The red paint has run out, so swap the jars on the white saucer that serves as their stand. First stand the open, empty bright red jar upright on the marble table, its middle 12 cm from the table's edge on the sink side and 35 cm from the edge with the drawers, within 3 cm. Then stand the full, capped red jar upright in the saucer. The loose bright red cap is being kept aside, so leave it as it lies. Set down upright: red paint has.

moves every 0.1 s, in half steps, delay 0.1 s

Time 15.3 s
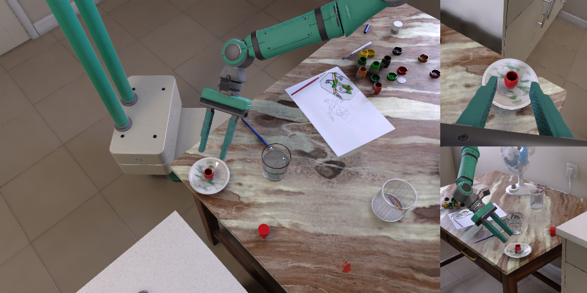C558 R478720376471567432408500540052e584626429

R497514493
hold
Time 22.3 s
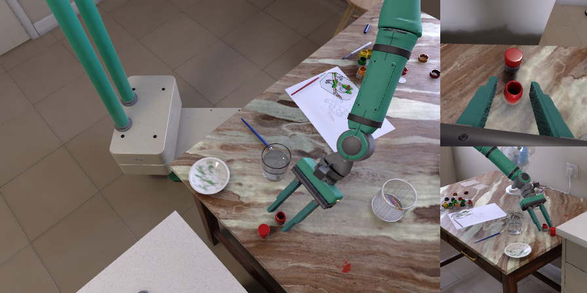C558 R521731333437567461447500585052e587622432

R502494504500498500500
R514486508500492500500
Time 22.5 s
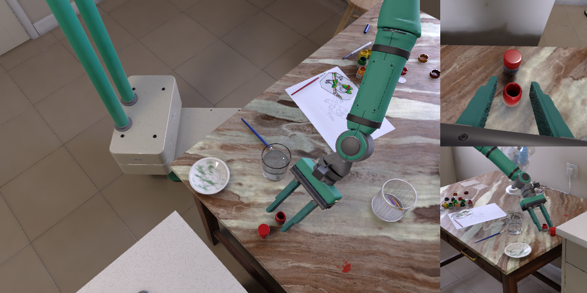C558 R520731333437567461447500585052e587621432

R515470506500486500500
R509458501500482500500
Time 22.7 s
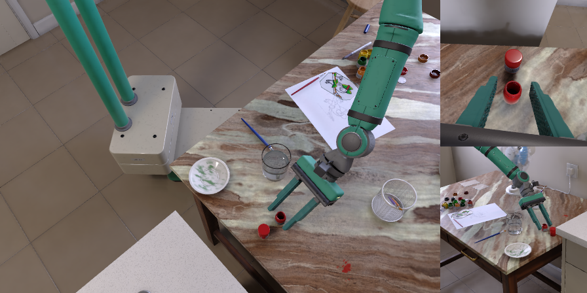C558 R523727333440567457441500581052e588618434

R493460493500484500500
R480474486499486502500
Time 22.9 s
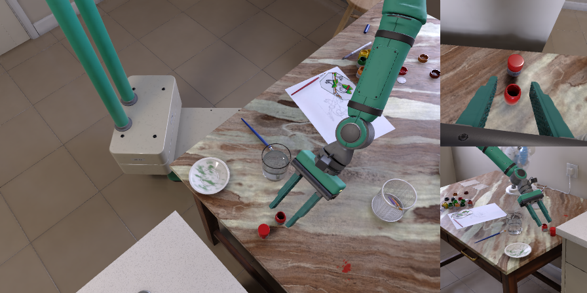C558 R522723333442567454437500578052e589613435

R479486485499490502500
R485492490500494500500
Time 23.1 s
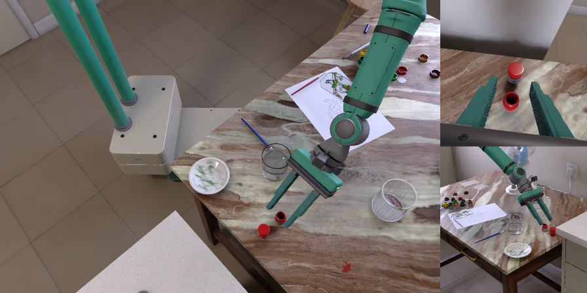C558 R520722331444567451434500575052e589612434

R491496496
hold
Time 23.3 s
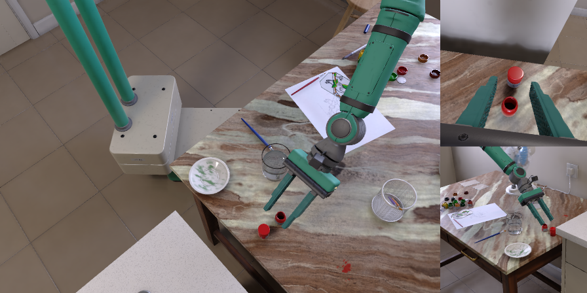C558 R519721331445567451433500575052e588611433

hold
R500500500
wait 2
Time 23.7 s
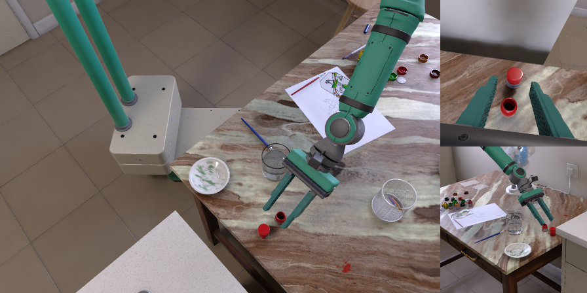C558 R519721331445567451434500575052e588611433

hold
R499500502
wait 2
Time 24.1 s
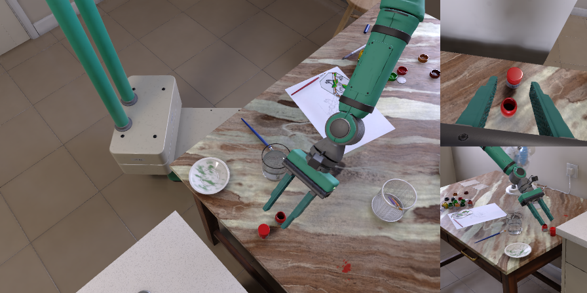C558 R519722331445567451434500575052e588611433

hold
R493506495
R485516487
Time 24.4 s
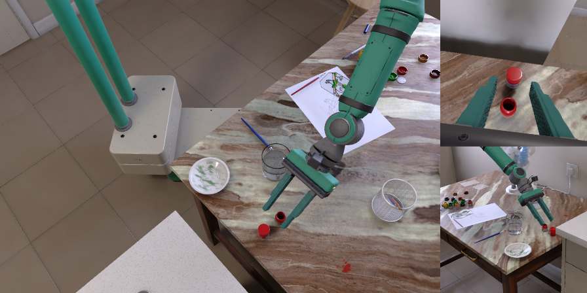C558 R518722330445567451434500575052e588611433

R473526479
R470534474
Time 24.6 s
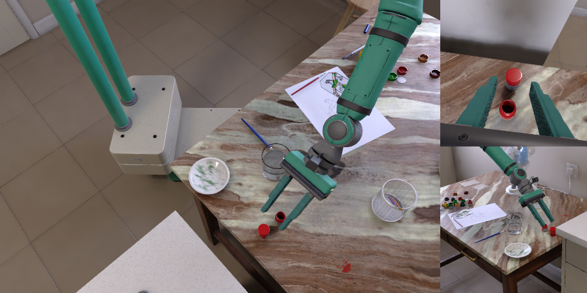C558 R516725328444567451434500575052e586614430

R470534474
R476528478
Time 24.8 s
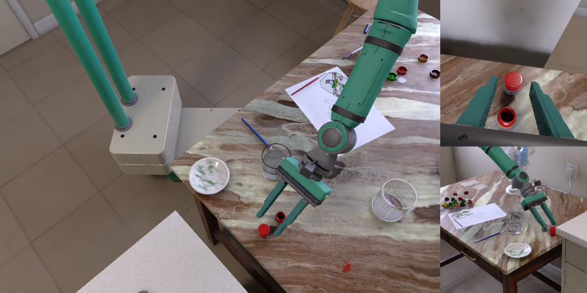C558 R512729325444567451434500575052e584618426

R483518486
R491510491
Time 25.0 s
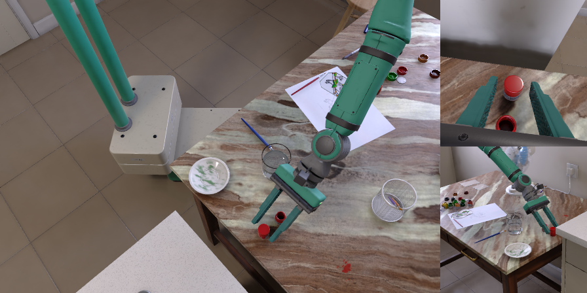C558 R510731324444567451434500575052e582620425

R495504497
R498502499
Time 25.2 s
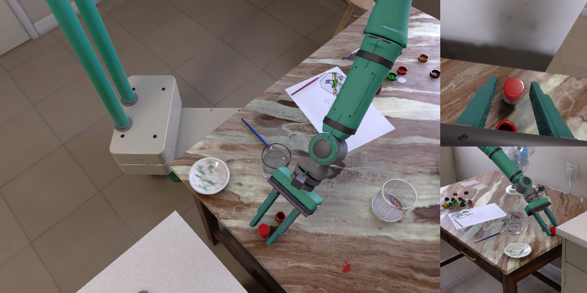C558 R510731323445567451434500575052e582620424

hold
R502500501500500500474
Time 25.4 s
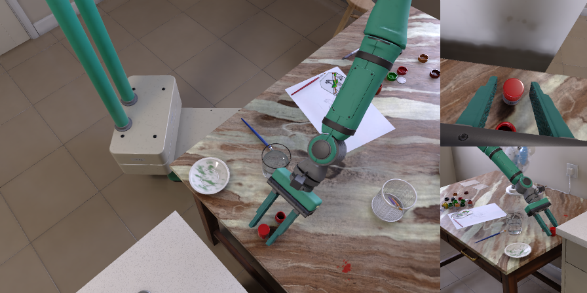C558 R509732323445567451434500575052e582620424

hold
hold
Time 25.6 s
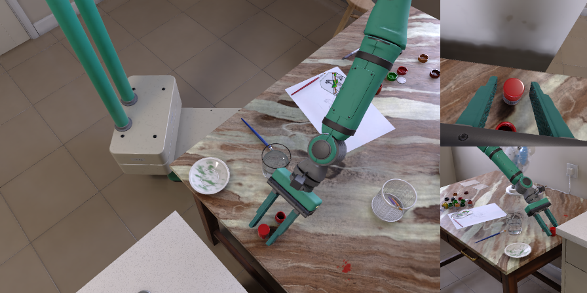C558 R510732323445567451434500575030e582620424

hold
hold
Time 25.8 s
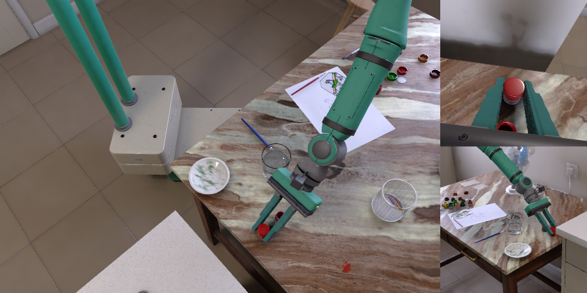C558 R510732323444567451434500575030e582620424

R498498499500500500495
hold
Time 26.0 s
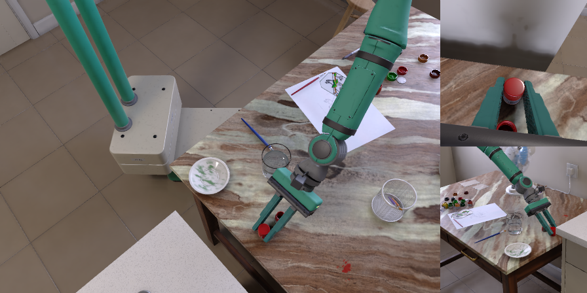C558 R510732323445567451433500575030e582620424

hold
R500500500500500500500
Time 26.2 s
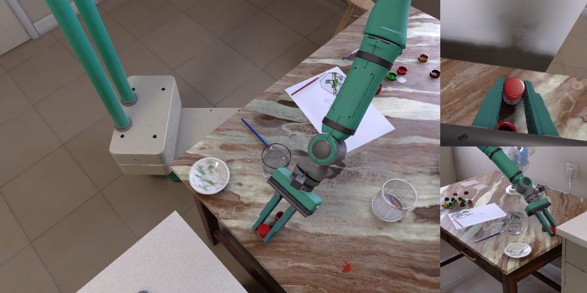C558 R510731323445567451433500575030e582620424

R500498500
R498486503500498500500
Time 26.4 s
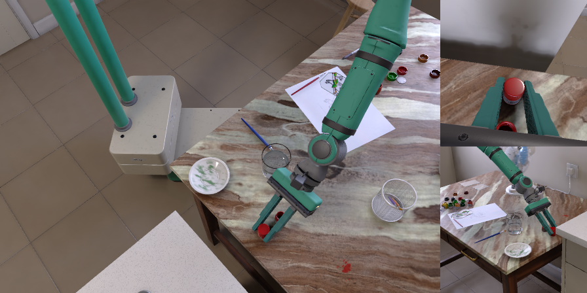C558 R510731323445567451433500575030e582620424

R491472509500496500500
R473460525500492500500
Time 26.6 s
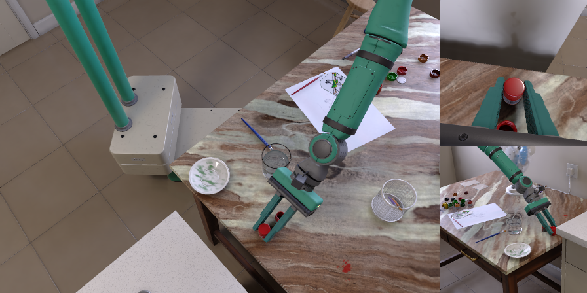C558 R509730324445567450433500574030e582617424

R464454543500488500500
R452460561500486500500
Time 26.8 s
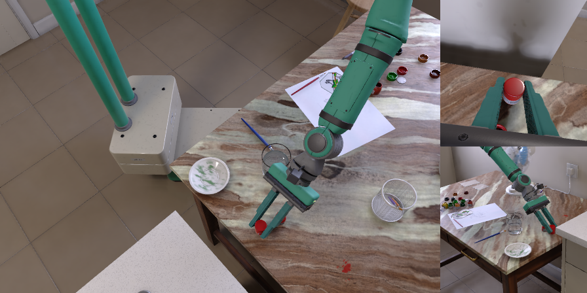C558 R504724328448567448429500571030e582611425

R443470570500486500500
R435480574500488500500e503480507
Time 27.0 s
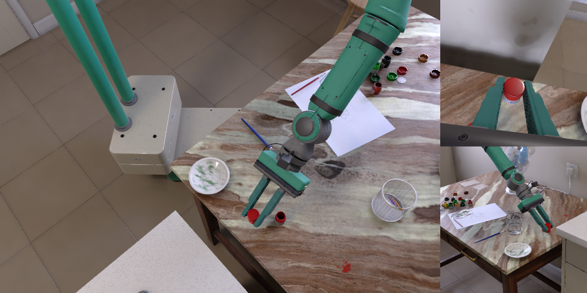C558 R499720336451567445425500567030e583606426

R434486576502488501500e500496503
R434492576500486503500e496508495
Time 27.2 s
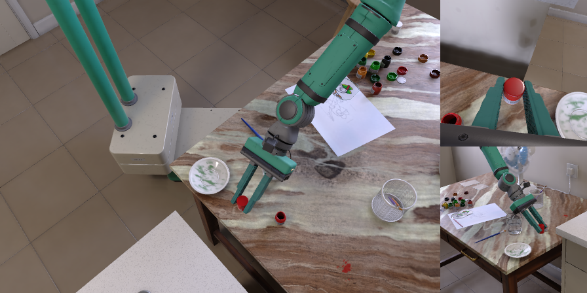C558 R492719344454567443422500563030e583605426

R432498575499486502500e490518486
R436504570500488500500e488532482
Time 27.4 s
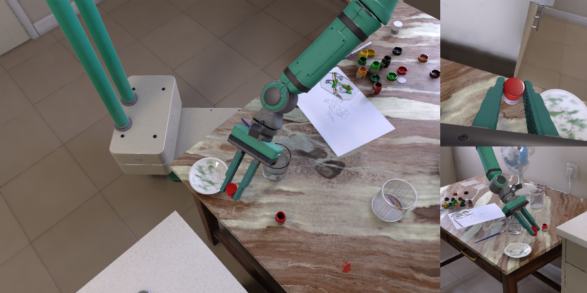C558 R485719353456567440419500558030e582607425

R443508563500490500500
R457512550500490500500
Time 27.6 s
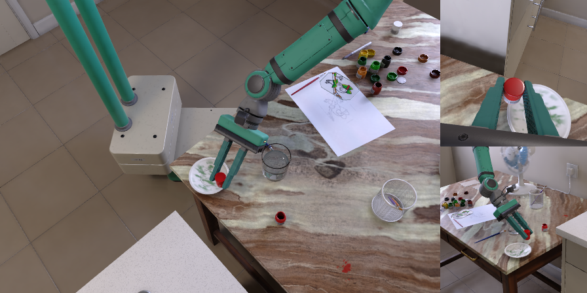C558 R479719360459567438417500555030e581611423

R467518536500492500500
R479520522
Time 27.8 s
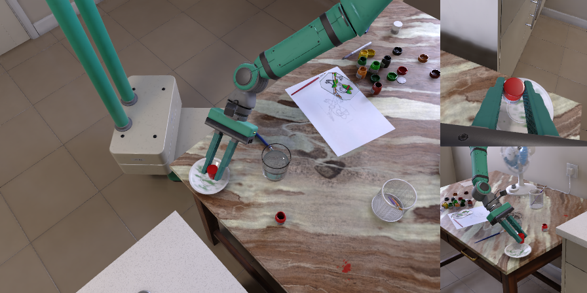C558 R475721364461567437415500552030e580617422

R490516510500498500500
R497510505
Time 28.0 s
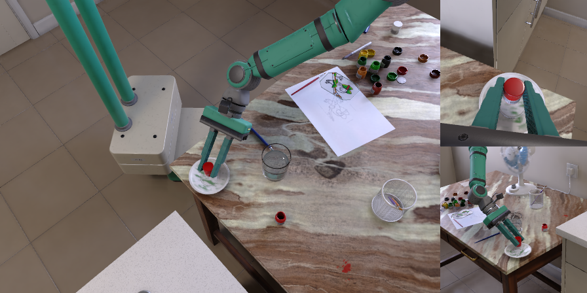C558 R474723365461567437415500552030e580620421

hold
hold
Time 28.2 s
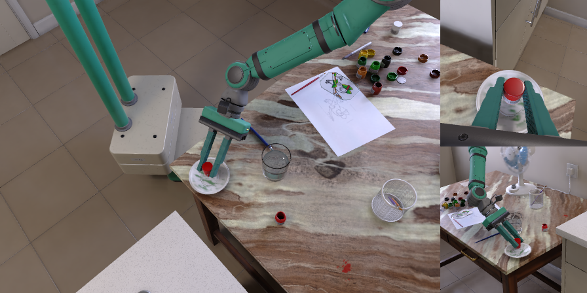C558 R474724365462567436414500552030e580620421

hold
R501510498
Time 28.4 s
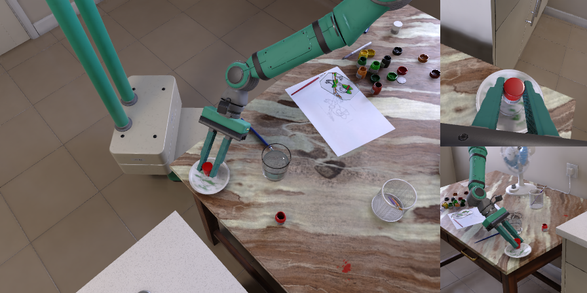C558 R474724365462567436414500552030e580620421

R500520500
R500524500
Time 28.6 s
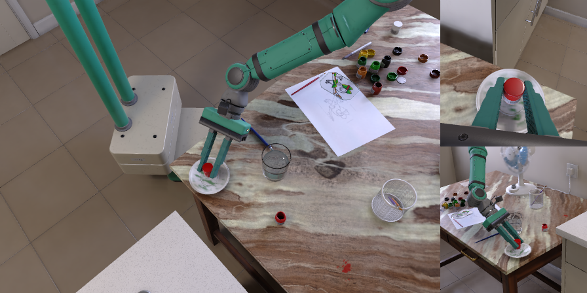C558 R474727365462567436414500552030e579622421

R500524500500498500500
R500518500
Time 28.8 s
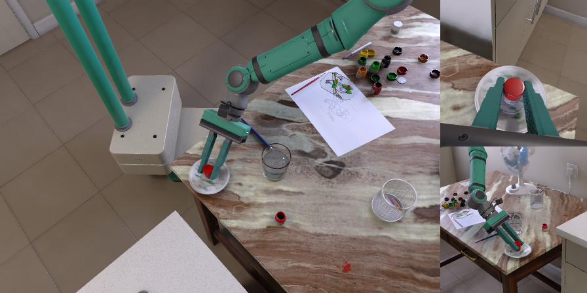C558 R474729365462567436414500551030e579625422

R500512500
hold
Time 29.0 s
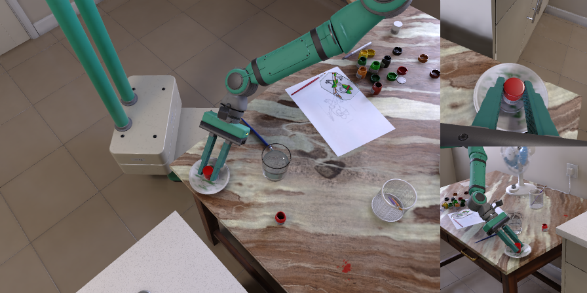C558 R474730365462567436414500551030e579627422

hold
hold
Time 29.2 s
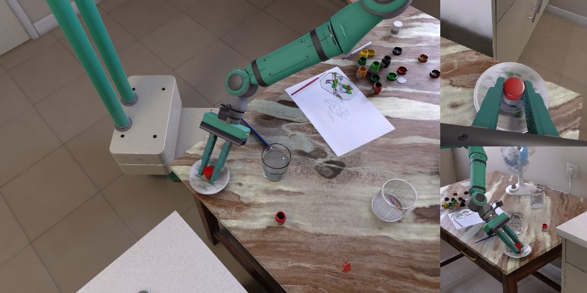C558 R474730365462567436414500551030e579627422

R500500500500500500522
hold
